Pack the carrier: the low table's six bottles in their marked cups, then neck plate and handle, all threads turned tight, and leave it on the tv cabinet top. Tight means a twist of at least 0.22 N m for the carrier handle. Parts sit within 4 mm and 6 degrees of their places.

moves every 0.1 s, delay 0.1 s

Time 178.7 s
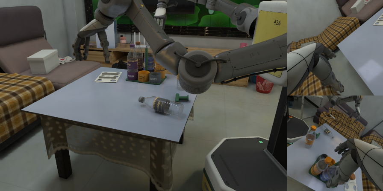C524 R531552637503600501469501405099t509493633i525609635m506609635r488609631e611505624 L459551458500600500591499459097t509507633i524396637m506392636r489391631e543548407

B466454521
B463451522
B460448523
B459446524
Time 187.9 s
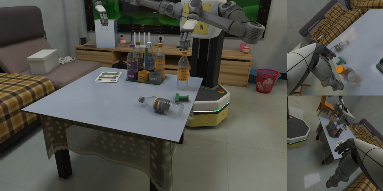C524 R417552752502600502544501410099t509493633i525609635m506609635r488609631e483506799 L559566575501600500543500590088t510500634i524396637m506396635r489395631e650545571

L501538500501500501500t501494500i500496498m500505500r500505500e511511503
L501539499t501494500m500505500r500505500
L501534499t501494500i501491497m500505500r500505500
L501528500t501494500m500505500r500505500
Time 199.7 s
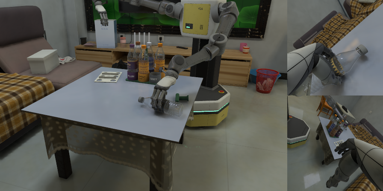C524 R417552752502600502544501410099t509493633i525609635m506609635r488609631e483506799 L519621502486597479553525581057t512487634i525414635m506414635r489413631e609564586

L501471504502501501500t500483498m500506499
L502461510504502503500t500483498r500503499e522484484
L502457519508503507500t500483498i499509499r500503499e531484482
L504459529512505511500t500483498e537488483
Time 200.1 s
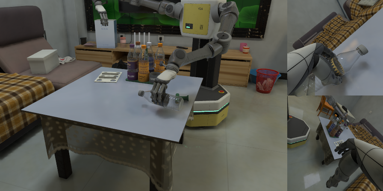C524 R417552752502600502544501410099t509493633i525609635m506609635r488609631e483506799 L519611504484597482554524581055t512487634i525416636m507416635r489415631e615560582

L504462537516506513500t500483498
L504463539517506514500t500483498
L503464540518506515500t500483498
L503464540518507515500t500483498
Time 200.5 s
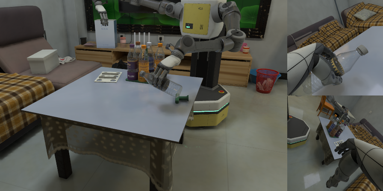C524 R417552752502600502543501410099t509493633i525609635m506609635r488609631e483506799 L519595518468595502556518581054t513487634i525416636m507416635r489416631e631556576

L503464541518507515500t500483498
L503465541518507515500t499483498
L503467541518507515500t499483498
L503471542518507515500t499483498
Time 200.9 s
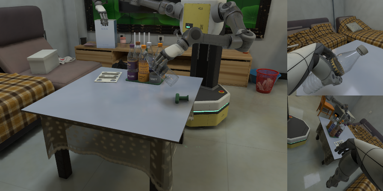C524 R417552752502600502544501410099t509493633i525609635m506609635r488609631e483506799 L520579538449581530561510579054t513487634i525416636m507416635r489416631e645557575

L503477544518507515500t499483498e518508503
L502484548519507515500t499483498
L502491550518506515500t499483498
L502497552518506515500t499483498
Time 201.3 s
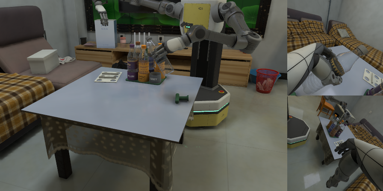C524 R417552752502600502544501410099t509493633i525609635m506609635r488609631e483506799 L520570554439562550566504575054t513487634i525416636m507416635r489416631e651560576

L501502553518507515500t499483498
L501504554518507515500t499483498
L501507554518507515500t499483498
L501511553518507516500t498483498
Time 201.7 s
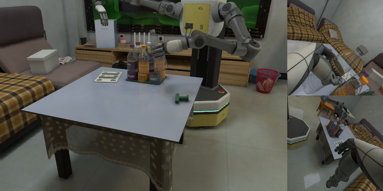C524 R417552752502600502544501410099t509493633i525609635m506609635r488609631e483506799 L520569580434531569572500569054t513487634i525416636m507416635r489416631e656577585

L500516548516506514500t498483498
L499521540514505512500t498483498
L498522529510503508500t498483498
L497520516505502504500t498483498
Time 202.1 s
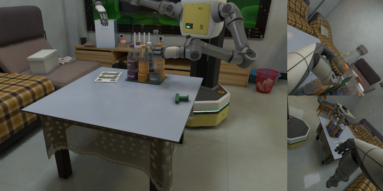C524 R417552752502600502544501410099t509493633i525609635m506609635r488609631e483506799 L520574597436506577577500564054t512487634i525416636m507416635r489416631e657587593

L498514506t498483498
Lt498483498
Lt498483498
Lt498483498
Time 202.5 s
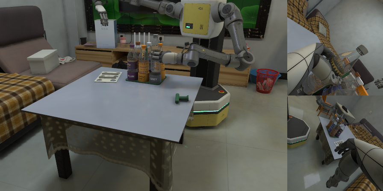C524 R417552752502600502544501410099t509493633i525609635m506609635r488609631e483506799 L519580601438500578578500562054t512487634i525416636m507416635r489416631e656592597

Lt498483498
Lt497483498
Lt497483498
Lt497483498
L502500499t497483498
Lt497483498
L501499500t497483498
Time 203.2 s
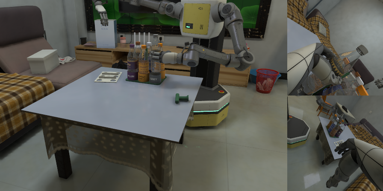C524 R417552752502600502544501410099t509493633i525609635m506609635r488609631e483506799 L519580601438500578578500562055t512487634i525416636m507416635r489416631e656592597

Lt497483498r501502500
Lt497483498
L501501500500500502500t497483498
L500504500500500503500t497483498
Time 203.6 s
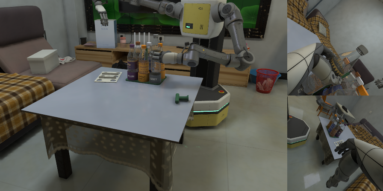C524 R417552752502600502544501410099t509493633i525609635m506609635r488609631e483506799 L519580601438500578578500562055t512487634i525416636m507416635r489415631e656592597

L500510500t497483498
L500514500t496483498
L501518500t496483498
L501521501t496483498i500508499
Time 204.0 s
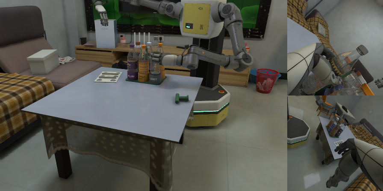C524 R417552752502600502544501410099t509493633i525609635m506609635r488609631e483506799 L519585601438498578578502562055t512487634i525416636m507416635r490415631e655596601

L501521500t496483498
L501520500t496483498
L501518500t496483498
L501513500t496483498
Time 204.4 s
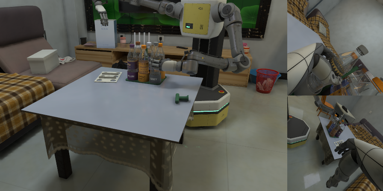C524 R417552752501600502544501410099t509493633i525609635m506609635r488609631e483506799 L519593601438498578578502562055t512487634i525416636m507416635r490415631e654599605

L501508500t496483498
L501505500t496483498
Lt496483498
Lt496483498
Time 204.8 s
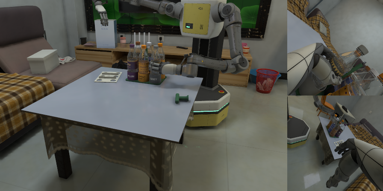C524 R417552752501600502544501410099t509493633i525609635m506609635r488609631e483506799 L519597601438498578578502562055t512487634i525416636m507416635r490415631e653601608

Lt496483498
Lt496483498
R502500498m500501500r500501500 Lt497487498i499506499m500503499
R504503490t499496500i500503500m500504500r500504500 L501498500t499496500i500502500m500501500r500501500
R506508480 Lt500501500i500499500m500499500r500499500
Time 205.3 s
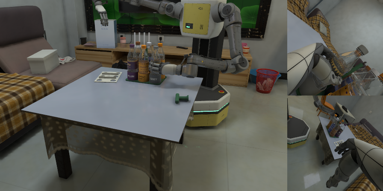C524 R417553751501600502543501410102t509492633i525610635m506610635r488610631e483506799 L519597601438499578578502562055t512487634i525416635m507416635r490415631e653601608

R509514468500501500500i500502500
R510518459500503500500 Li500499500m500499500r500499500
R511519453499504501500 Lt500499500i500499500m500499500r500499500
R512520451499505501500 L501499500500500501500t500502500i500497500m500497500r500497500
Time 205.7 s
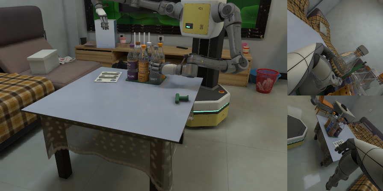C524 R420559738502600503541502409104t509489633i525612635m507612635r488613631e482510798 L519597601438499578578502562060t512490634i525414636m507414635r490414631e653601607

R512520451499506501500 Lt499505500i500491500m500492500r500491500
R512521451499506500500 L502498499t499509500i500489500m500489500r500489500e501498497
R512520450499505500500 L508495493t499509500i500489500m500489500r499489500
R511520450499505501500 L514492484t499509500i500490500m500490500r499490500
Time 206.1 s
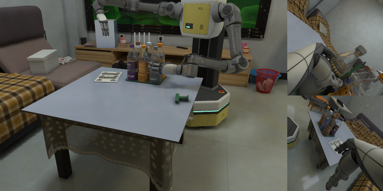C524 R424568717502600503534502406104t509489633i525612635m507612635r488613631e479518795 L519597600438498578578502562076t511496634i525404636m507404636r490404631e653601607

R511520451499506501500 L522487476498500498500t499509500i499490500m500490500r499490500
R512521451498506501500 L525480473495500496500t499507500i499492500m500491500r500492500
R512521450498506501500e490521478 L525471477490500492500t500503500r500495500
R512521451499507501500e490522475 L521464484486500489500
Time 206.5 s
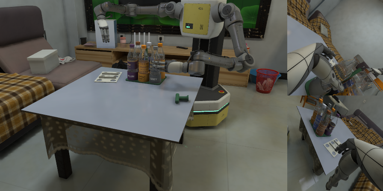C524 R428577697502600502527501404104t509489633i525612635m507612635r488613631e474528787 L528591591438504578578502562099t509507634i525392636m507392636r489392631e659596602

R511521451499507501500e490523472 L519459490482500486500
R511521451499507501500 L518457494479500484500
R511521451499507501500 L517457496479500483500
R512521450499507501500 L516457496479500483500
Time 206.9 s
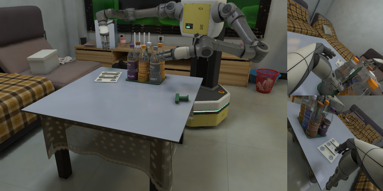C524 R433587674502600501516501401104t509489633i525612635m507612635r488613631e469539773 L536574586443542571578502562099t509507634i524391636m507391636r489391631e671569583

R512521450499508501500 L515458496479501483500
R511521451499508501500 L515458496479501484500
R511521451499508501500 L515458496479500484500
R511522451499508501500 L515459497479500483500
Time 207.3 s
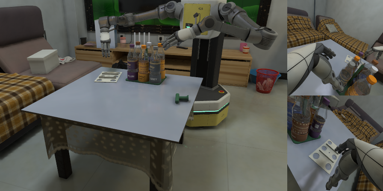C524 R436595656502600501506501400104t509489633i525612635m507612635r488613631e468546763 L542561584455569556579502562099t509507634i524391636m507391636r489391631e671554577

R511521451499508502500 L515459497479500483500
R511521452499507502500 L515459497479501483500
R510521456499507501500 L515460497479501483500
R508520463499506501500 L514460498479500483500
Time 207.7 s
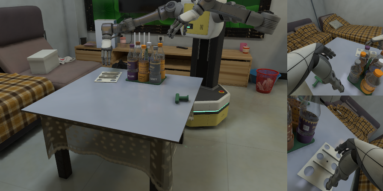C524 R441604636501600500496500400104t509489633i525612635m507612635r488613631e468555746 L549545581474591531579502561099t509507634i524391636m507391636r489391631e667533571

R505519477500504501500 L513463498480500484500
R502515490 L512468499483500485500
R501510498 L509476500487500489500
L506483500491501492500
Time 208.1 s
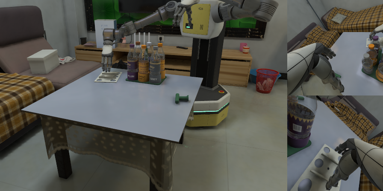C524 R442611628500600501491501400104t509489633i525612635m507613635r488613631e471561736 L555532579494600506579501561099t509507634i524391636m507391636r489391631e660515569

L503491500495501496500
hold
hold
hold
hold
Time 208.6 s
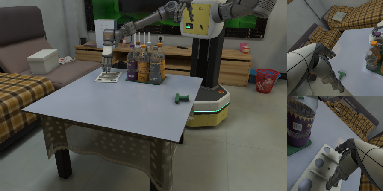C524 R442612628500600500491500400104t509489633i525612635m507613635r488613631e471561736 L556528578499600499579501561099t509507634i524391636m507391636r489391631e657511569

R499499501
hold
hold
hold
R500508500t501506501i500497501m500496500r500496500
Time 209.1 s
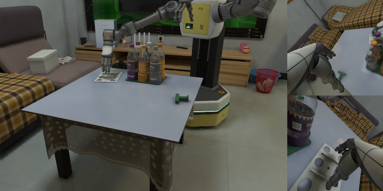C524 R442612628500600500491500400104t509489633i525612635m507613635r488613631e471561736 L556528578499600500579501561099t509507634i524391636m507391636r489391631e657511569

R500517500499501500500t501507501i500495500m500495500r500495500
R501523500t501506500i500496500m500495500r500495500
R500522500t501504500i500497499m500495500r500494500
R500516500t501504500i500495500m500495500r500494500 L501499501
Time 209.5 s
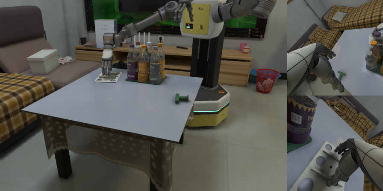C524 R442620628500600500490500400093t510497634i525607635m506607635r488606631e473565735 L556529578499600500579501561099t509507634i524391636m507391636r489391631e657511569

R501510500t501506500i500494500m500495500r500494500
Ri500494500m500495500r500494500
Rt500501500i500495500m500495500r500494500
Rt500499500i500499500m500495500r500499500
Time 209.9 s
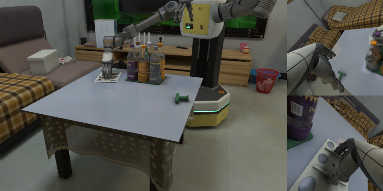C524 R442623627500600499490499400083t511501634i525600635m506601635r488600631e473567735 L556528579499600500579501561099t509507634i524391636m507391636r489391631e657511569

Rm500495500
Rt500503500i500498500m500500501r500499500
Rt501515501i500492501m500497500r500498500
Rt501526500i499486501m500494500r500496500
Rt502533498i499483500m500491499r500495500
R501497500t501531498i499483500m500491499
R501489500501500501500t501531498i499482499m500490499r500494500
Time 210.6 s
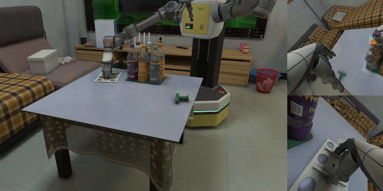C524 R442623627500600499490499400079t511503634i525598636m506599635r488598631e473567735 L556528579499600500579501561099t509507634i524391636m507391636r489391631e657511569

R501477500501499501500t501531498
R504462497500495500500t501531498 L501499501
R508452492500490500500t501531498i499483500
R510447489500486500500t501532498
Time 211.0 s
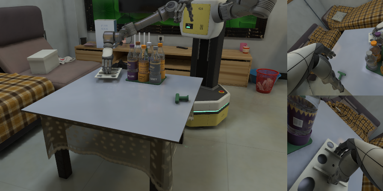C524 R443613627500600500495500400079t511502634i525597635m507598635r488598631e472563735 L556528579499600500579501561099t509507634i524391636m507391636r489391631e657511570

R511445487500485500500t501532498
R511446487500484500500t501531498
R511446487500484500500t501531498
R512445487500484499500t501531498e496468476
